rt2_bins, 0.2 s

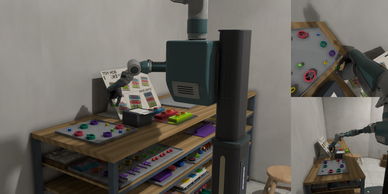R 610 -169 116, 0 -1 -100, 94 34 0, 4, tips 15 34 124, 15 61 126, 6 44 67, -10 41 60, -22 41 54. Base. Camera -500 1061 484, 58 -79 -20, -80 -59 0

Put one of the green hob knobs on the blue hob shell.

0 124 92 131 127 129 119 255 128 128 128 128 128 128 128 128 128 128 128 128 128 128 128 128 128 128
